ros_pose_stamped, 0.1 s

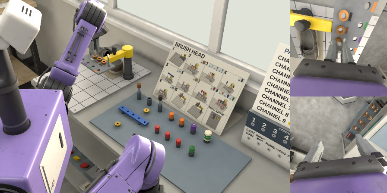R 380 -188 333, 0 0 -100, 0 100 0, 94. L 107 765 234, 0 0 -100, -72 -70 0, 18. Base. Camera 398 -591 1001, -3 79 -61, 100 3 0
right_pose: {position: {x: 0.3798, y: -0.1884, z: 0.3335}, orientation: {x: -0.001, y: 1.000, z: 0.000, w: 0.000}}
right_gripper: {position: 0.0940}
left_pose: {position: {x: 0.1069, y: 0.7653, z: 0.2341}, orientation: {x: -0.921, y: 0.389, z: 0.001, w: 0.002}}
left_gripper: {position: 0.0182}
base: {forward: 0.0000, left: 0.0000, turn_left: 0.000}

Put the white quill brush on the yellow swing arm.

right_pose: {position: {x: 0.3799, y: -0.1885, z: 0.3334}, orientation: {x: -0.001, y: 1.000, z: 0.000, w: 0.000}}
left_pose: {position: {x: 0.1070, y: 0.7654, z: 0.2269}, orientation: {x: -0.921, y: 0.389, z: 0.001, w: 0.002}}
left_gripper: {position: 0.0000}
base: {forward: -0.0001, left: 0.0000, turn_left: 0.000}
